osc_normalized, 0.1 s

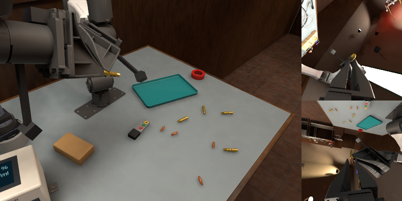R 293 110 307, 10 93 -35, -94 -4 -35, 19. L 288 141 297, 59 -79 15, 34 41 85, 9. Camera 584 -111 527, -46 64 -62, 79 62 5

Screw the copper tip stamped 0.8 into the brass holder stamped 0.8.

[0.005, -0.001, 0.005, -0.050, -0.305, 0.166, 0.51, 0.000, 0.000, 0.000, 0.000, 0.000, 0.000, 0.89]
